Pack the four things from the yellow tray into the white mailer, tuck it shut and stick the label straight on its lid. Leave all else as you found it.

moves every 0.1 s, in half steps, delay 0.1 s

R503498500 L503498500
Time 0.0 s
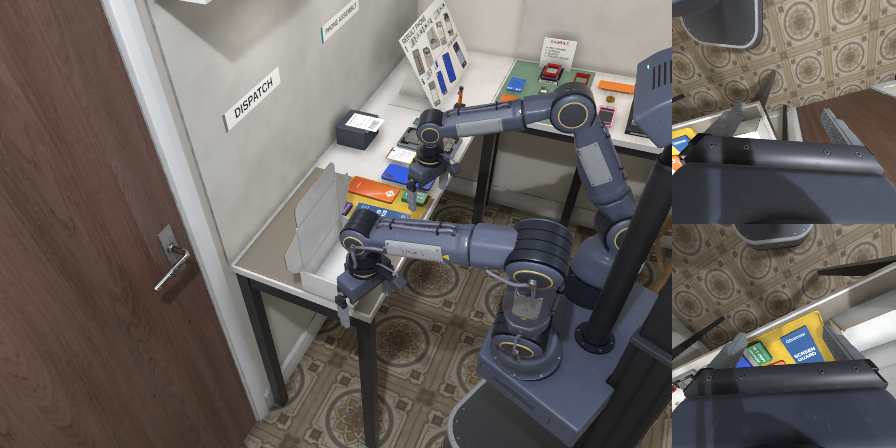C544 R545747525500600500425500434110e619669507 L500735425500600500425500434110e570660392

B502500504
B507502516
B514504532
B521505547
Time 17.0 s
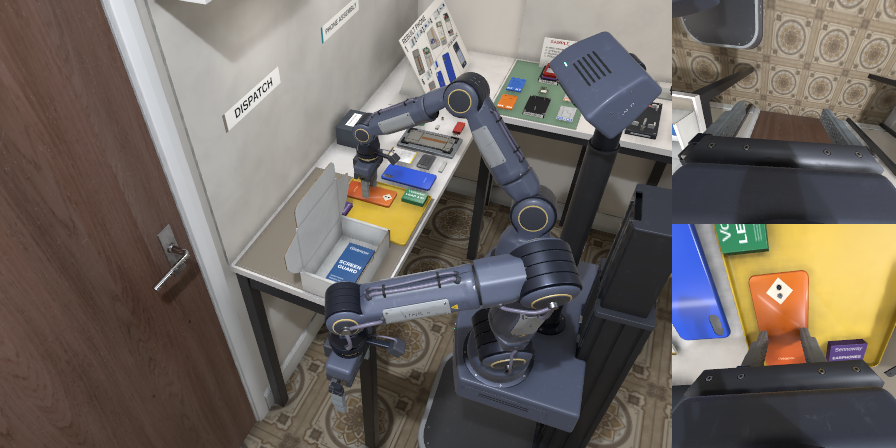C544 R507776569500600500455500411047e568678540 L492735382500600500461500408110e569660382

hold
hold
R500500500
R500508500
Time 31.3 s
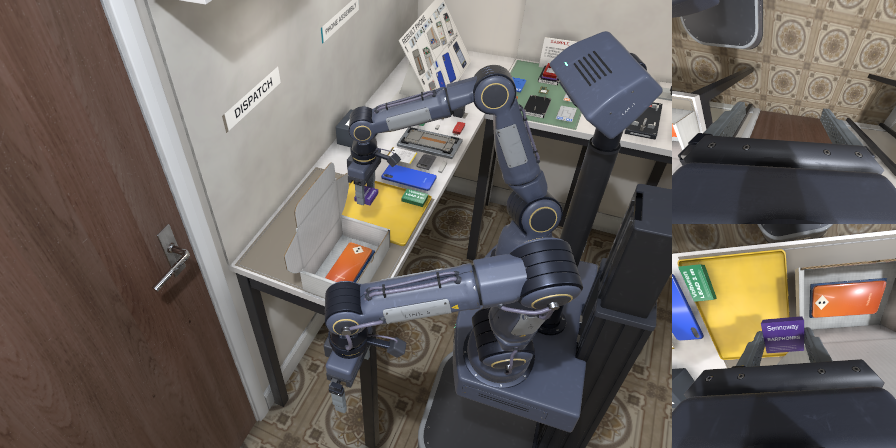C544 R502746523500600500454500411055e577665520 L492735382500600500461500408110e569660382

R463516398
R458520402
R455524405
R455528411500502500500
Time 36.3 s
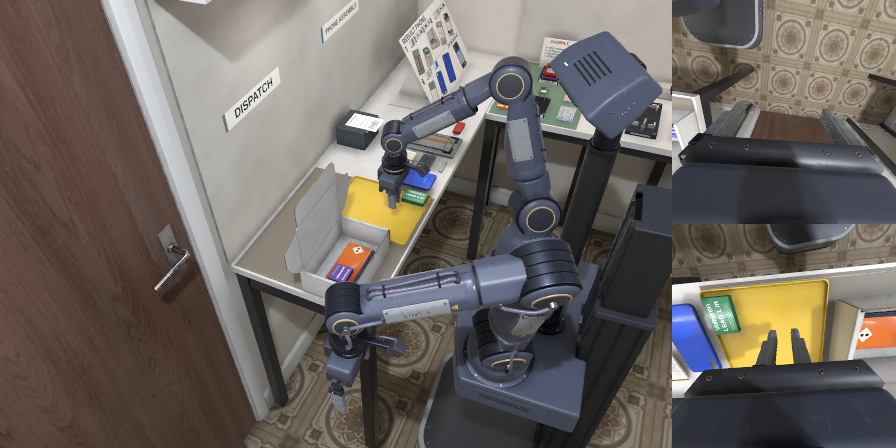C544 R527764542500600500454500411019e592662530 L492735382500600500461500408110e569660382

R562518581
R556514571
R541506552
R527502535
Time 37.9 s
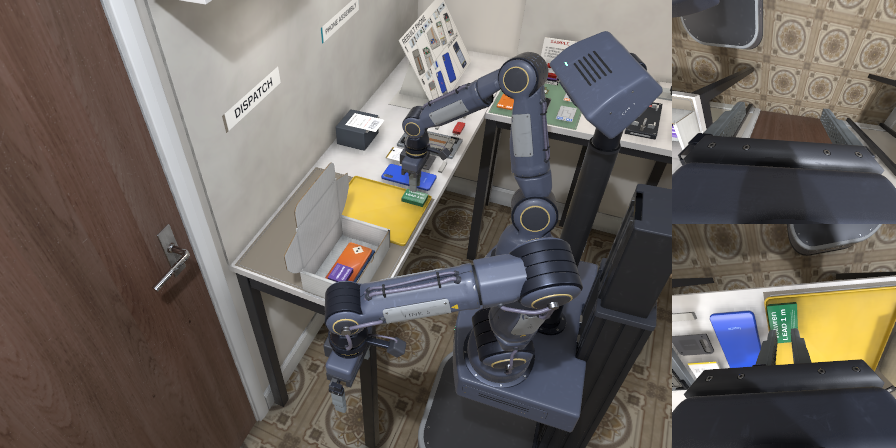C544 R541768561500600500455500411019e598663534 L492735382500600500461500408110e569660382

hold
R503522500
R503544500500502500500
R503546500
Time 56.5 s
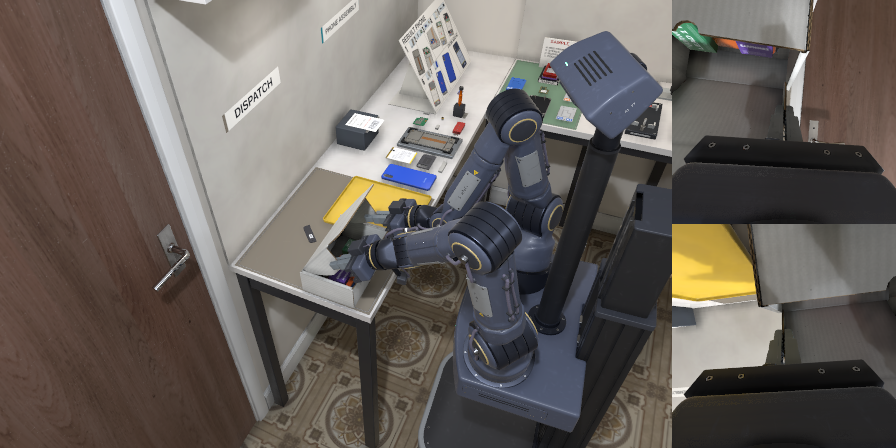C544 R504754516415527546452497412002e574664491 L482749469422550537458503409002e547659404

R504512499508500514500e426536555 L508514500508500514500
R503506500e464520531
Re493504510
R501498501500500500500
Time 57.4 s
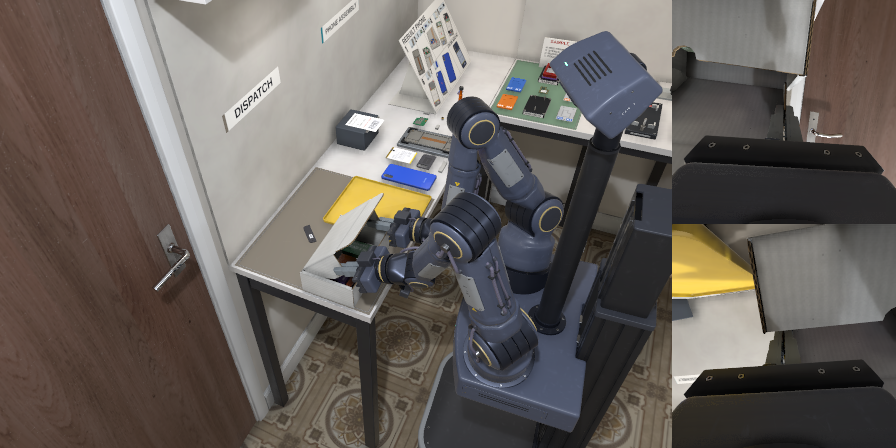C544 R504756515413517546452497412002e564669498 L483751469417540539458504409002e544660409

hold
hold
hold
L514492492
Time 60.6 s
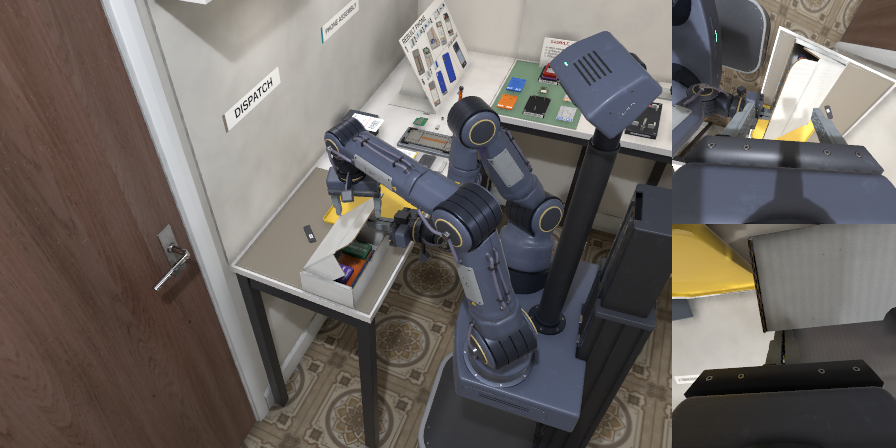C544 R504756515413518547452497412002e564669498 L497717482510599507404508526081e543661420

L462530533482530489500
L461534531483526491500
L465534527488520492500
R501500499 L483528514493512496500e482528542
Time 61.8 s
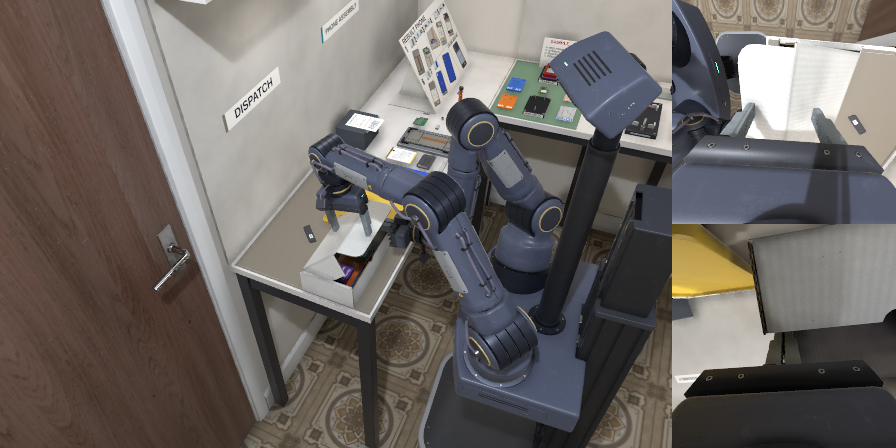C544 R504757515413517547452497412002e563670498 L494740487518598490413521544082e534668434

L480548511501500501500
L474540513
L473532512
L478522509
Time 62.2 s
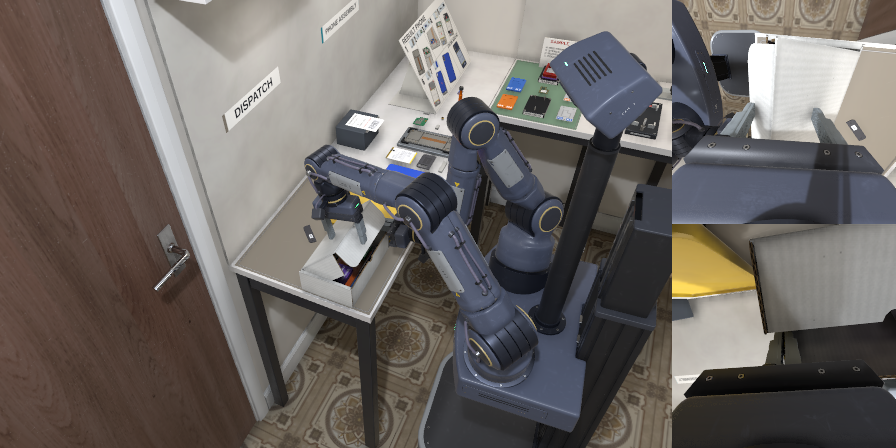C544 R504757516413517547452497412002e563669498 L489747489518598491413521544082e530672438

R501496499 L488512505
hold
hold
R501498499500500503514
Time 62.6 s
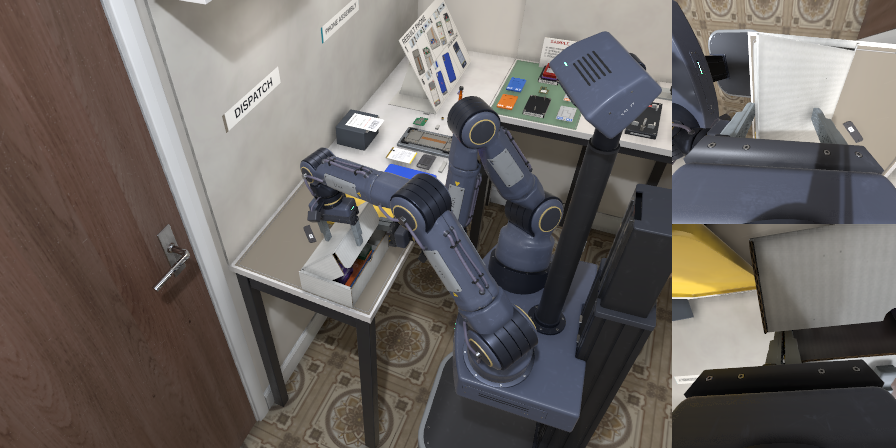C544 R504757516413518547452497412002e564669498 L488748490519598491413521544082e529673439

hold
hold
hold
R506498497500500500500
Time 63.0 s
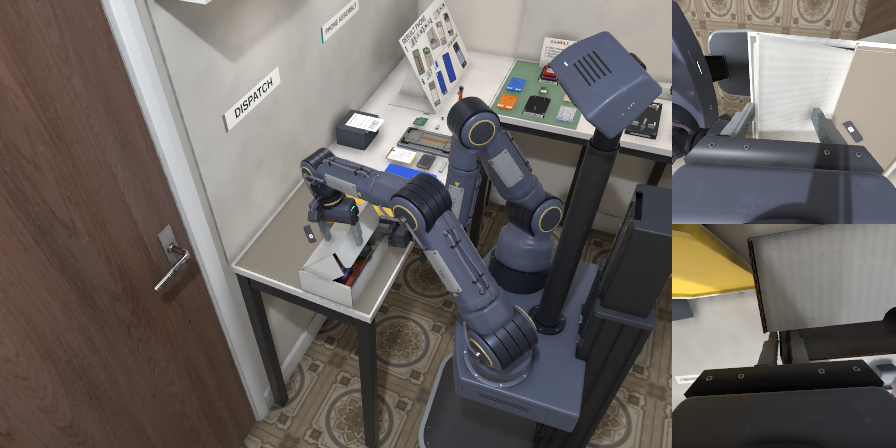C544 R504756515413517547452496412016e564669498 L488749490518598491413521544082e529673439

R522494488e504498513
R540490479e508494512
R553488472e513492499
R553488469e516492482
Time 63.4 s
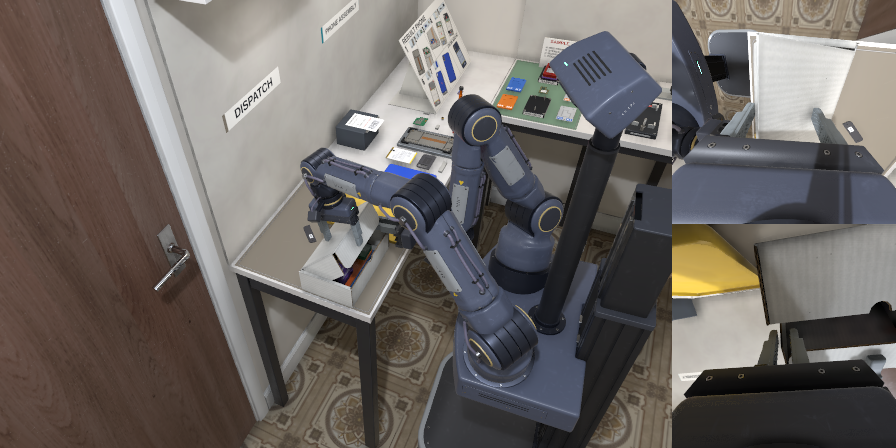C544 R511755512413517547452496412016e565668499 L488749490518598491413521544082e529673439

R543492476 L503506497505500509500
R530494485 L507514496509500519500
R517496492 L509520495512500524500
L509522495513500526500
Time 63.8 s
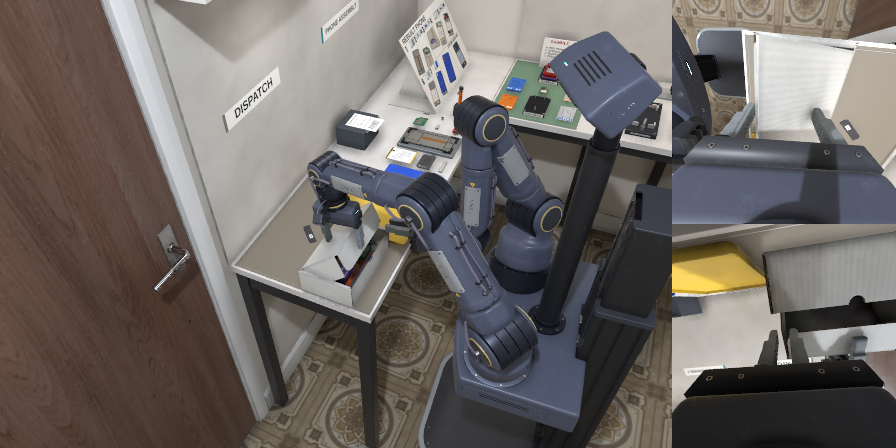C544 R518754508413517547452496412016e568667496 L489751489508600496411509545082e533669435

L509524495515500527500
L510524496513500529500
L509524495512500524500e536480483
L509522495508500517507
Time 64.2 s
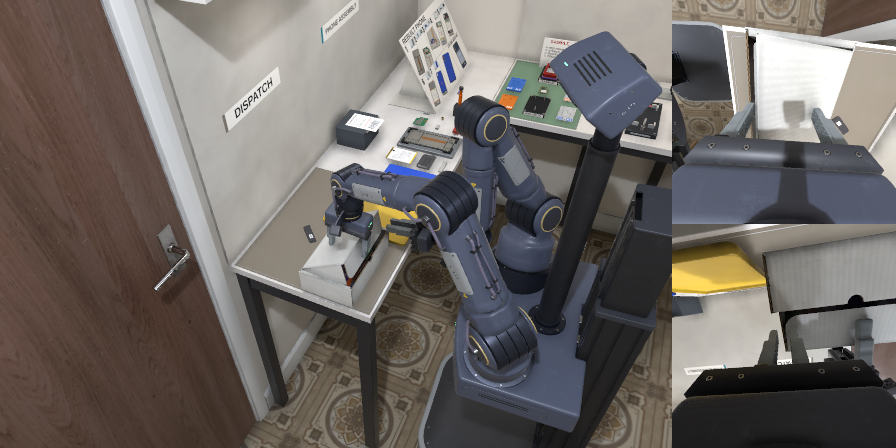C544 R518754508413517547452496412016e568667496 L491756488489599506412487545083e541664429

L512516495499498499500
L514512492489498480508
L514514492485500470500
L512518495487500471500
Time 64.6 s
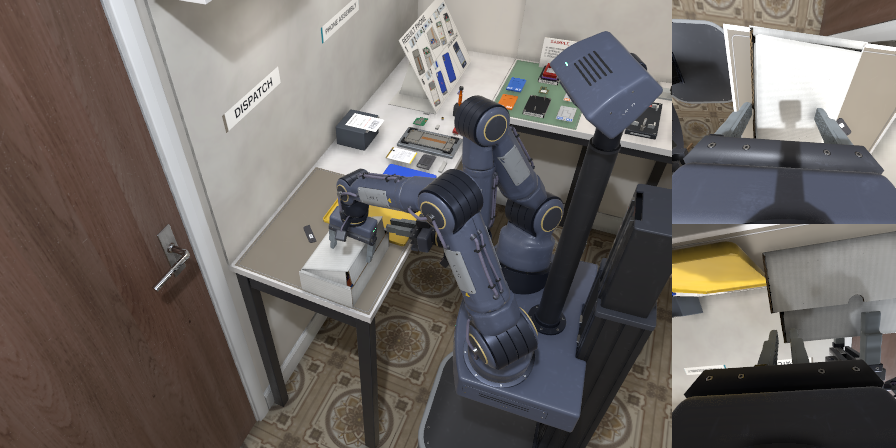C544 R518754508413517547452496412016e568667496 L492758487495600502411495545091e539665431

R501498499 L509518497488500478500
L506516497493500487500
L504512499496500493500
hold
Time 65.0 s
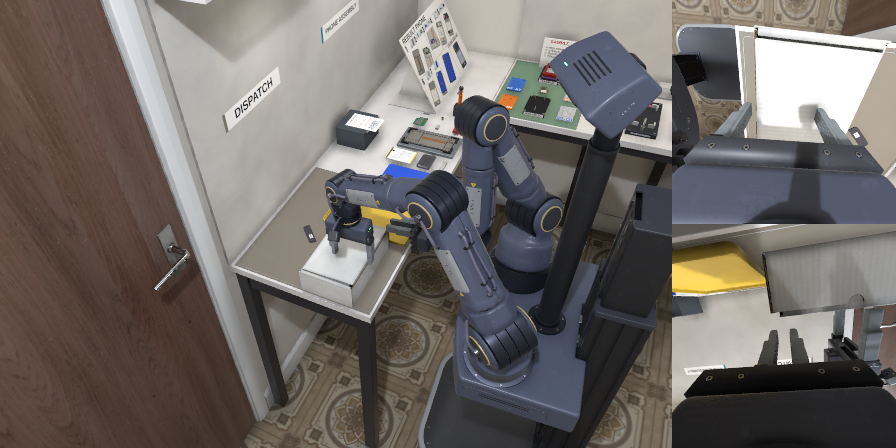C544 R518754508413517547452496412016e568667496 L493761487505600498411505545091e535668434

hold
hold
R507470507493502501500 L500472497
R514444517484506501500 L492442497499500499460
R523432531475510499500 L465428497501500501460
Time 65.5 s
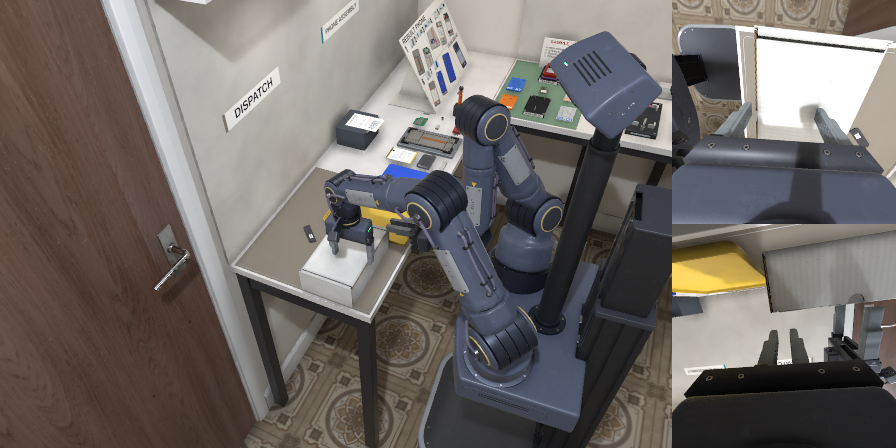C544 R518750509414519547451493413016e577662503 L493758487505600497411506545091e536667433

R526440539468510497500 L439442494503500503460
R524448546463512496500 L423454490503500506500
R521458549462514494500 L425462490504500507500
R519464550463514493500 L442470494503500506460
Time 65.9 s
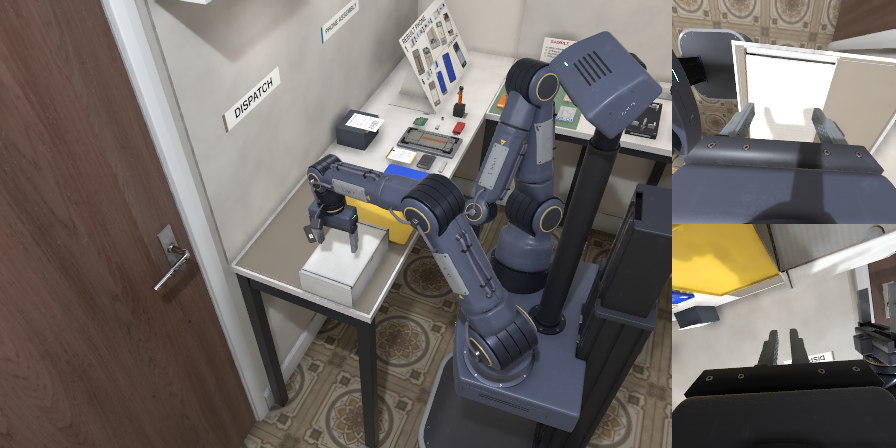C544 R523739518418532548444475421016e610659523 L480746486503600499411503545069e532669432

R519468553465514492510 L462480494501500504460
R516470556464514490500 L482490498500500503460
R514474558465516489500 L493496498501500501460
R511478561466516488500 L499498499501500501460
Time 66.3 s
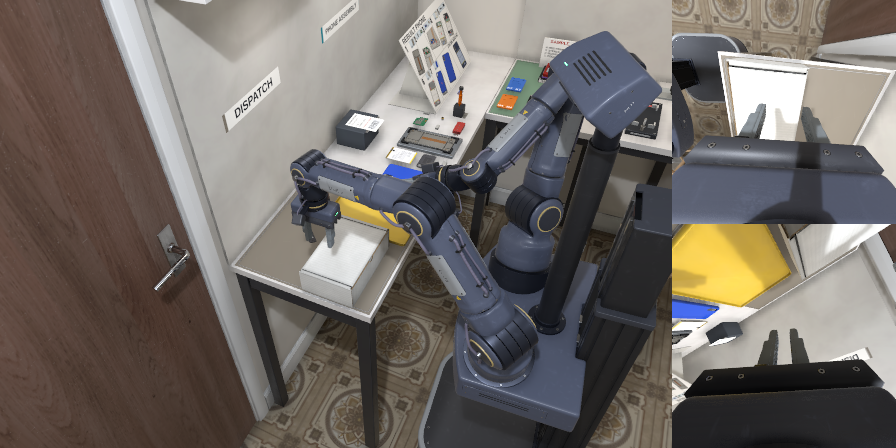C544 R526732529426549545434460436016e633665531 L473743485500600500411501545042e529670433

R509480565468516486500 L501498499501500501465
R509484568469516485500 L503500497500500500500
R507486572468518483500 L501500499
R506490582469520482500
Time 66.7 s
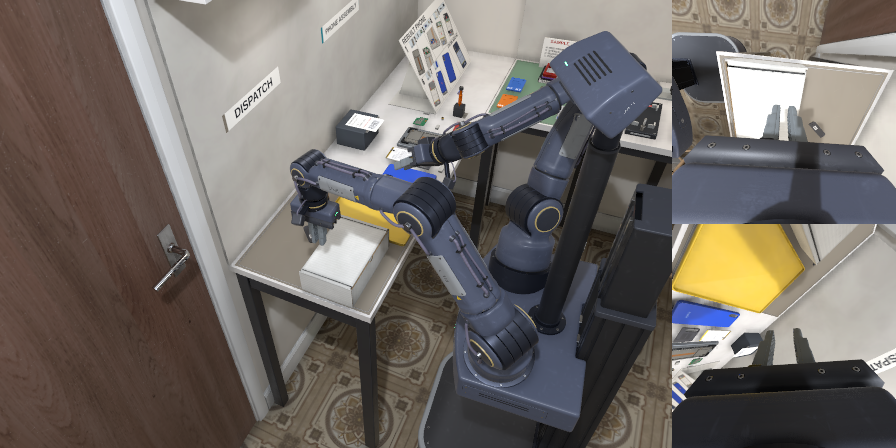C544 R528729543437566540424454454026e639667531 L473743485500600500411500545000e530670433

R503496588472520482500 L501498499
R501502595474520484500
R498506600475520485500
R496512605478520488500
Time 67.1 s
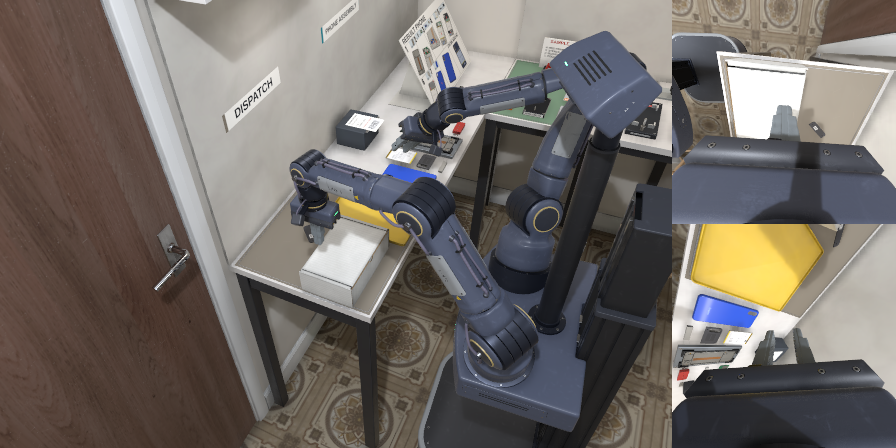C544 R528728563451581533413457476026e630663529 L473743485500600500411500545000e530670433

R496518605480518494500
R496524607486518500500
R496528607490518507500
R496534605492518512500
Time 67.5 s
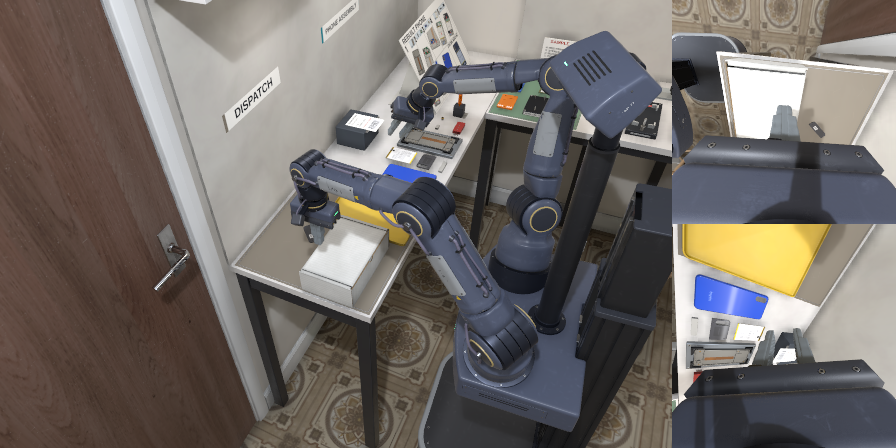C544 R527732583458587528409459491026e617660528 L473743485500600500411500545000e530670433

R499538602494518520500
R501540598495518527500
R504540595497518532500
R504534584500518535500
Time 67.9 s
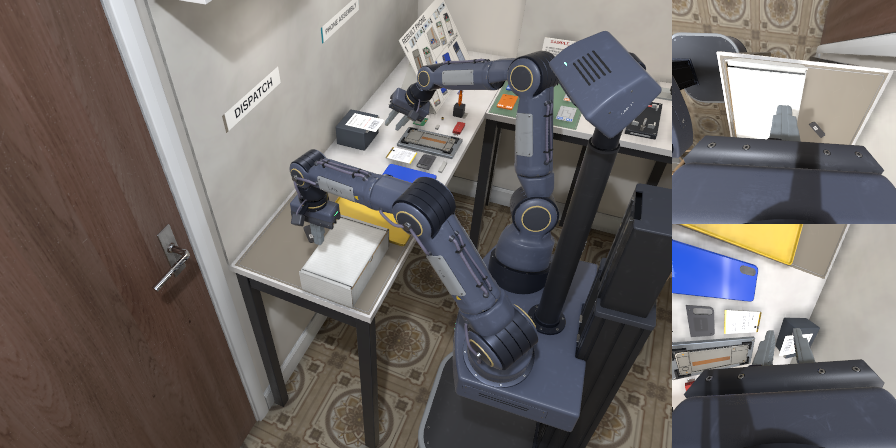C544 R526741607450581529416446507026e601663535 L473743485500600500411500545000e530670432

R506530577500516538500
R506524565499516537500
R508518561497516538500e505528550
R505510550497514535500e506528544
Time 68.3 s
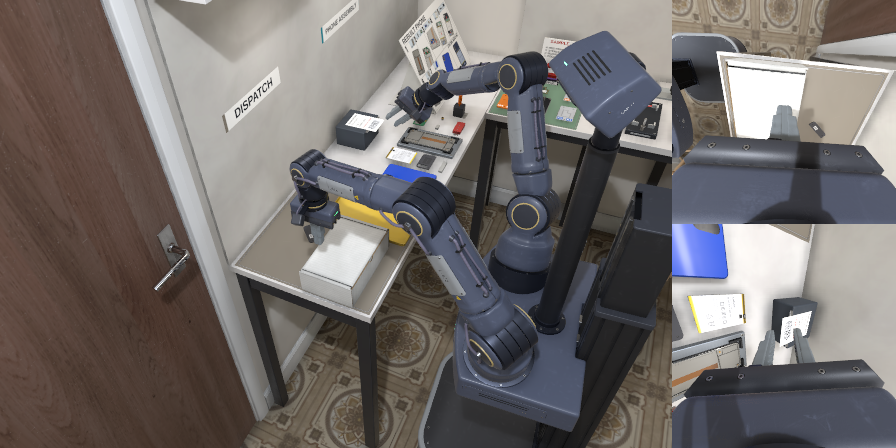C544 R528747622436569535432429516026e600667543 L473743485500600500411500545000e530670432

R504502543496512531500e507526540
R503496530496508523500
R502496520495506515500
R500494508
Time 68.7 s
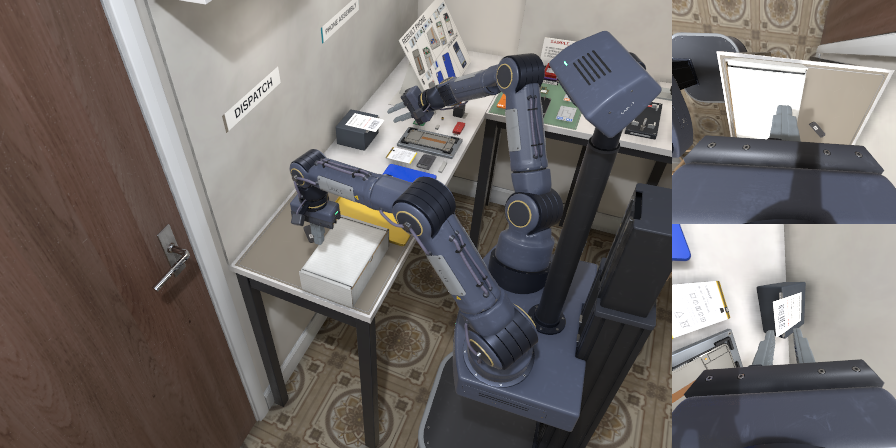C544 R529749632426554539451416524026e602673552 L473743485500600500411500545000e530670432

R500496500500500503500
hold
hold
hold
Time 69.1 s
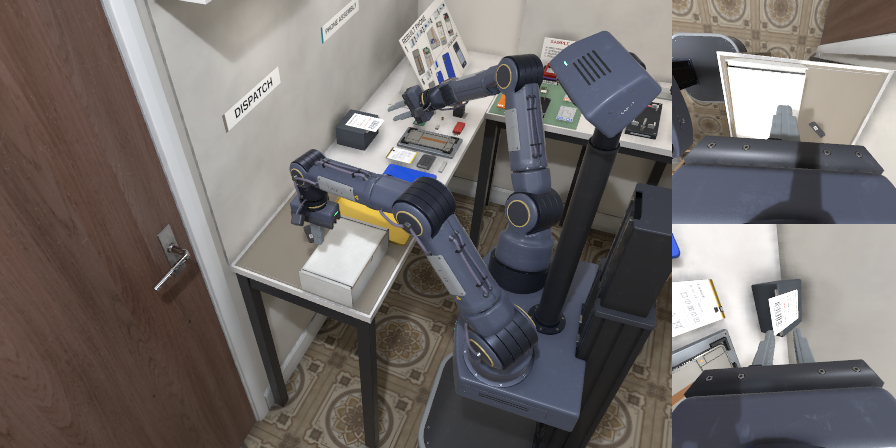C544 R529748633425553539453415524026e602673552 L473743485500600500411500545000e530670432

hold
R500498497
R499498496
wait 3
R499510496504500510500
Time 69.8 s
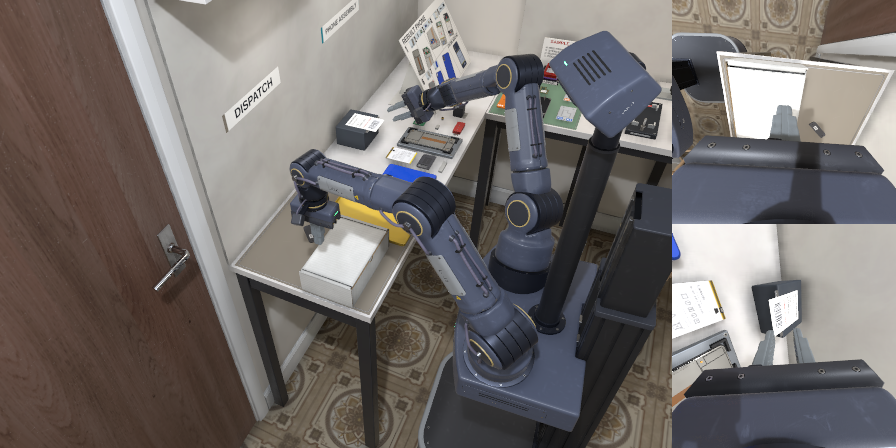C544 R528749633425553539453415524026e602673552 L473743485500600500411500545000e530670433

R497522494511500520500
R499534496515498527500
R499536496516498532500
R496538498517500533500
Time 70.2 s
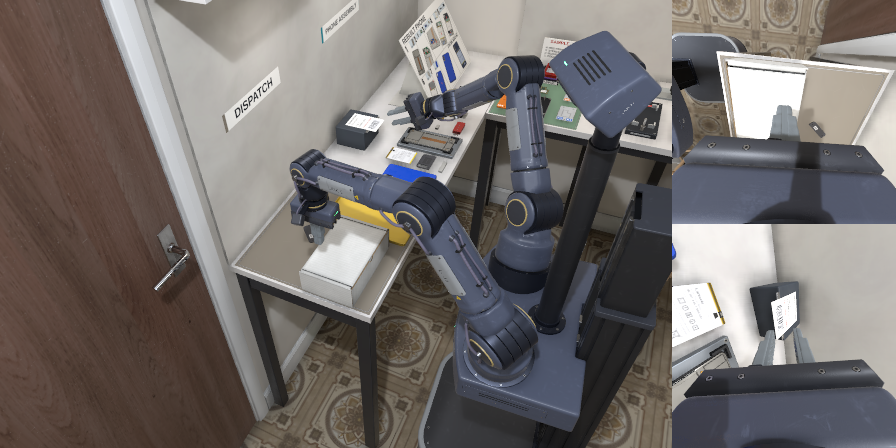C544 R528754632418539542466408518026e604679559 L473743485500600500411500545000e530670432

R490530504516502529500
R480520511512502522500
R470510515508500512500
R463502516505500506500
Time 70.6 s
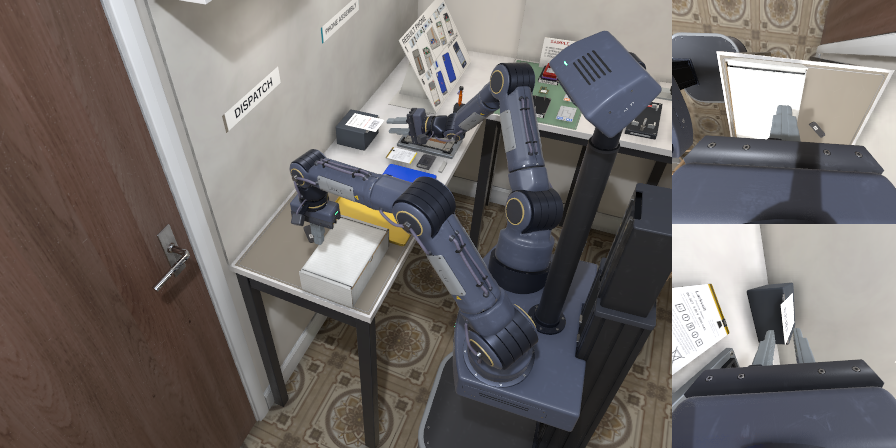C544 R525760634413519545483402509026e601688567 L473743485500600500411500545000e530670432

R463498516
R467498514
R473498512
R486496505
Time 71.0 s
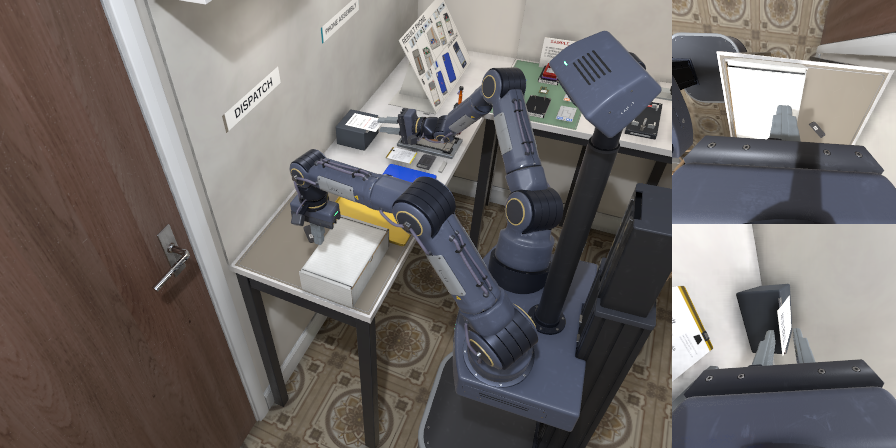C544 R517761638412517545485401508026e597691569 L473743485500600500411500545000e530670432

hold
hold
R501498499500500500492
hold
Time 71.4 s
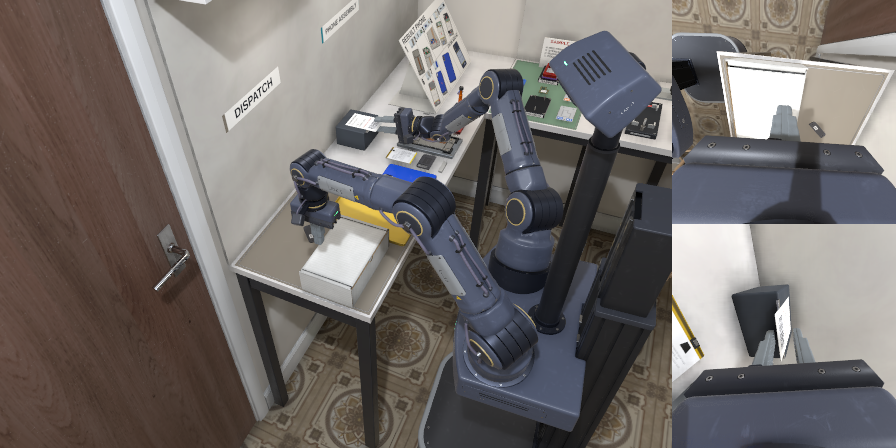C544 R516760638412517545485401508026e597691569 L473743485500600500411500545000e530670432

hold
R502498496500500500492
R502498496500500500492
R501496499500500500494
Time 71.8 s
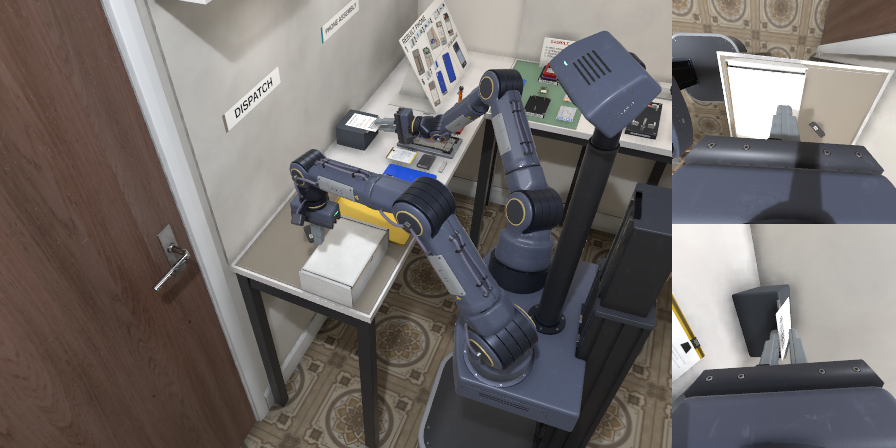C544 R516761638412517545485402508010e597691569 L473743485500600500411500545000e530670432

R501496499
R501496499500500500497
R500498497
hold
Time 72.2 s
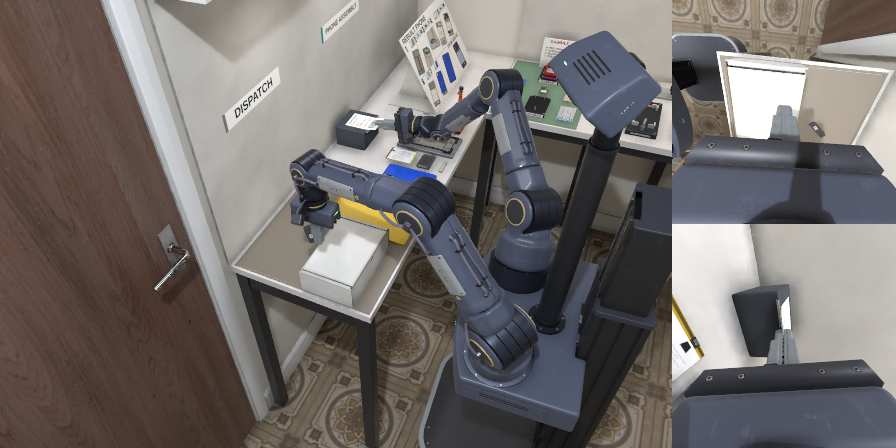C544 R516761638412517545485402508000e597691569 L473743485500600500411500545000e530670432

hold
hold
R503482497
R504462496
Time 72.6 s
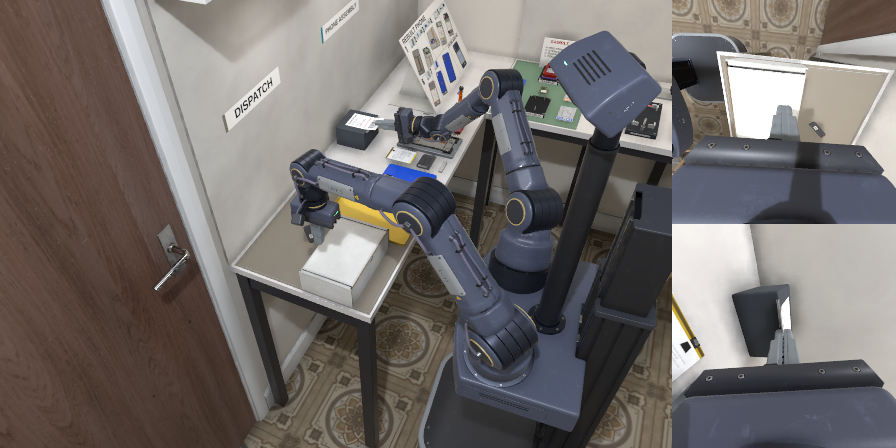C544 R516760638412518545485402508000e597691569 L473743485500600500411500545000e530670432

R510444493
R513436491
R512442492
R509456492
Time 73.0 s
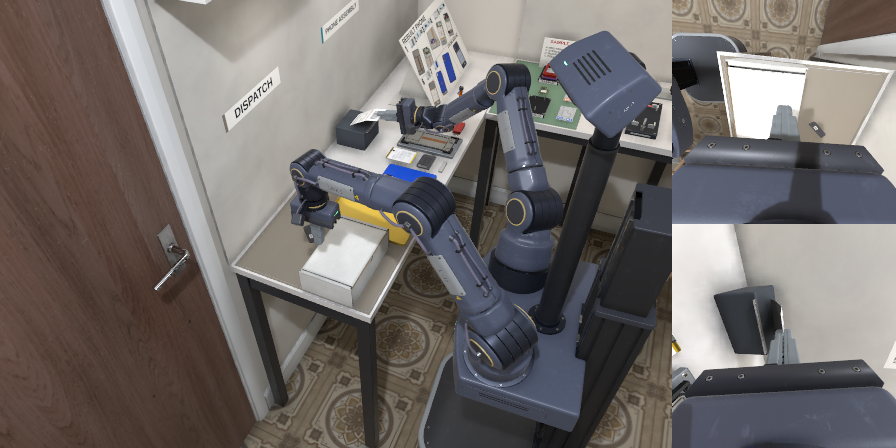C544 R518748637413517545485402508000e600683563 L473743485500600500411500545000e530670432

R506476495
hold
hold
hold
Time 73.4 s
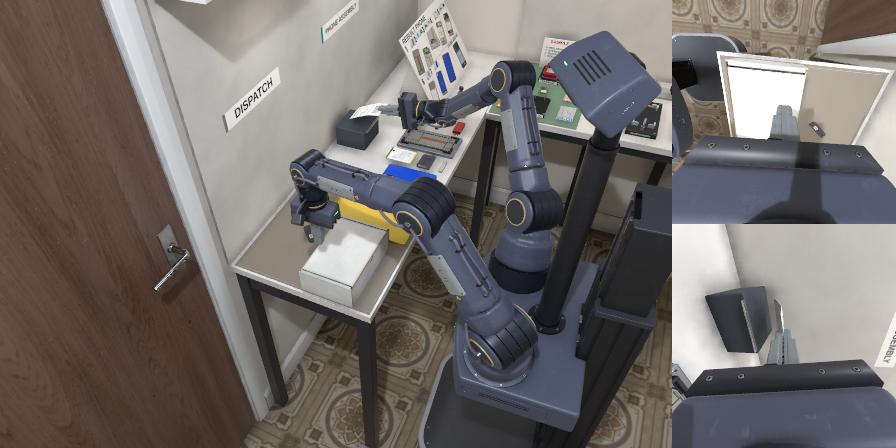C544 R519746637412518545484402508000e601682562 L473743485500600500411500545000e530670432

hold
hold
R501496499
hold
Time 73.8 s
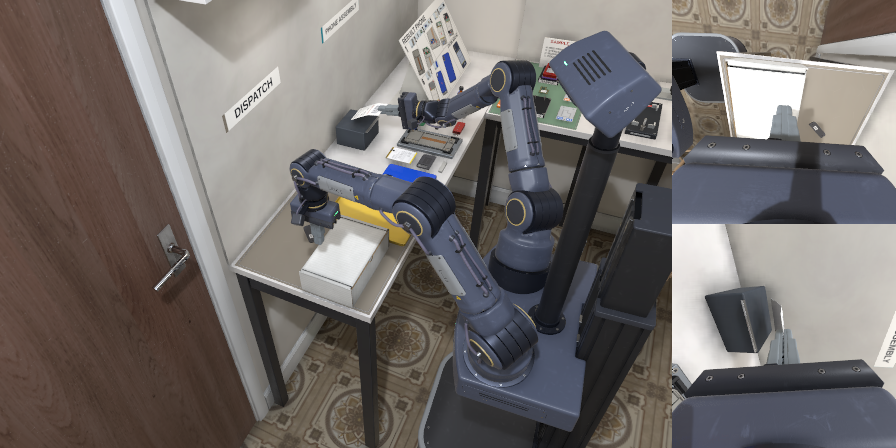C544 R519746637412517545485402508000e601682562 L473743485500600500411500545000e530670432

hold
hold
R490484474497494494500
R476470448495488488500
R463454425493484484500
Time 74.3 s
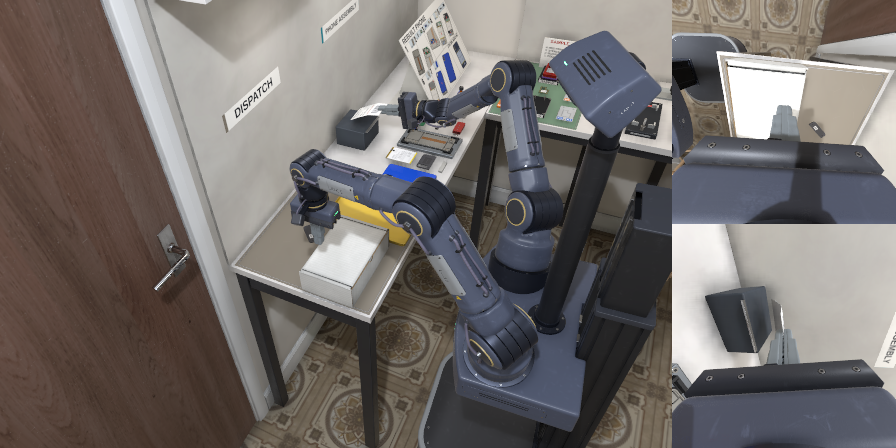C544 R517744634412520542482402509000e602679559 L473743485500600500411500545000e530670432

R456450415492484483500
R455444411494482481500
R456446409492480480500
R459446409492480480500
